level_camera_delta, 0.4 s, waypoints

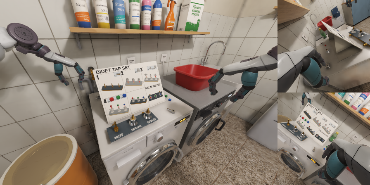R 364 212 335, 0 100 -1, -61 0 79, 47, tips 21 24 153, 30 91 155, 6 92 155. L -389 228 505, -1 100 0, -80 -1 -60, 44, tips 21 -26 153, 30 -90 155, 6 -91 154. Base. Head -8 31. Camera 414, 0 52 85, 100 0 0

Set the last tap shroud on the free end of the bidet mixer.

R500500501500500500499t500500500 L606553591518544508501t500501500i500499500m500500500 B500500500 E500500
